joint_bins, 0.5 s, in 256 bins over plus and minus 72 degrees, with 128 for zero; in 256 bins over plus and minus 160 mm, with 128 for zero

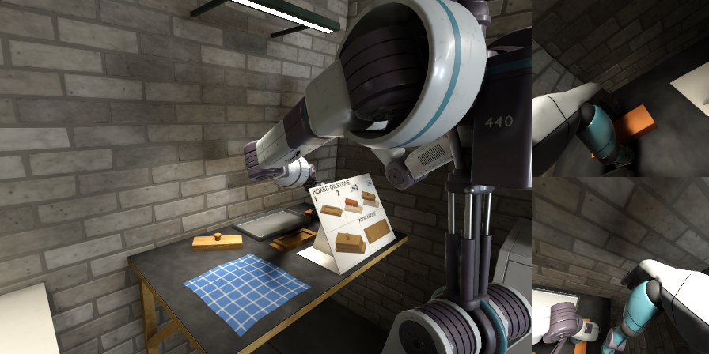R joints 58 14 -16 102 18 -111 19, 750 -170 1236, 0 0 -100, 100 0 0, 119, tips 21 -14 152, 30 130 154, 6 130 155. L joints 71 9 -88 59 81 -40 -20, 742 -186 828, 0 0 -100, -41 91 0, 76, tips 21 -10 153, 30 -106 155, 5 -106 154. Torso joints 569. Base. Camera -371 568 1317, 90 -37 -22, -38 -93 2

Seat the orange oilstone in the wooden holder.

128 128 128 128 128 128 128 255 128 128 128 128 128 128 128 128 128 128 128 128 128 128 128 128 100 128 114 128 128 141 128 128 141 128 128 128 128 128
